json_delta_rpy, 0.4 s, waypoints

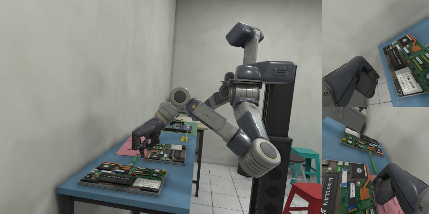R 492 -23 67, 1 12 -99, 52 85 10, 0, tips 21 44 81, 17 47 124, 6 43 74, -10 40 66, -22 38 59. L 433 426 153, 0 -1 -100, -98 -20 0, 0, tips 21 -44 80, 17 -48 124, 6 -43 74, -10 -41 66, -22 -39 60. Base. Camera 259 1136 404, 17 -98 -11, -98 -18 7

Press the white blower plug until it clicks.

{"right": {"position": {"x": -34.0, "y": 11.2, "z": -2.2}, "rotation": {"roll": 3.5, "pitch": 2.2, "yaw": -13.4}, "thumb": {"thumb_x": 0.5, "thumb_y": 0.2, "thumb_z": -0.1}, "index": {"index_x": -0.2, "index_y": 0.8, "index_z": 0.6}, "middle": {"middle_x": 0.0, "middle_y": 0.0, "middle_z": -0.1}, "ring": {"ring_x": 0.0, "ring_y": 0.4, "ring_z": -0.5}, "little": {"little_x": 0.0, "little_y": 0.0, "little_z": -0.1}}, "left": {"position": {"x": 0.2, "y": 0.1, "z": 0.0}, "thumb": {"thumb_x": 0.5, "thumb_y": -0.7, "thumb_z": 0.2}, "index": {"index_x": 0.0, "index_y": 0.3, "index_z": -0.6}, "middle": {"middle_x": 0.0, "middle_y": 0.0, "middle_z": -0.1}, "ring": {"ring_x": -0.1, "ring_y": 0.3, "ring_z": 0.2}, "little": {"little_x": 0.0, "little_y": 0.1, "little_z": 0.3}}, "base": {"forward": 0.1, "left": 0.0, "turn_left": 0.0}}
